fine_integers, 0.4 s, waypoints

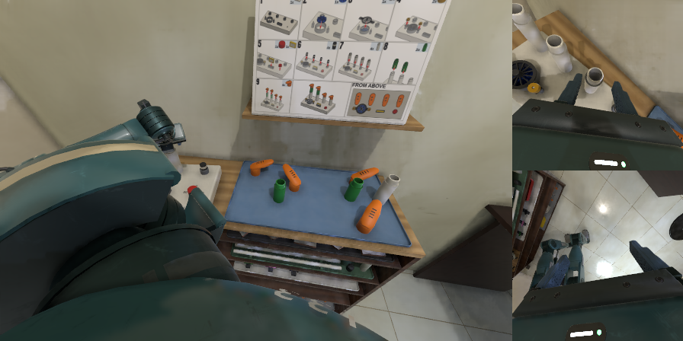R 282 -361 257, 0 0 -100, 0 -100 0, 110. L 195 652 193, 18 70 -69, 97 -25 0, 55. Base. Head 49 41. Camera 84 64 529, 49 57 -66, 76 -65 0
28229,-36140,25703,-31414,8,10,11000,19546,65199,19316,-19877,-15398,-8478,5511,0,0,0,8622,7204

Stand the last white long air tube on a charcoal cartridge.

28222,-36146,25705,-31411,9,6,11000,30113,53110,19510,-21611,-13917,-9045,6211,0,-1,0,8601,7199
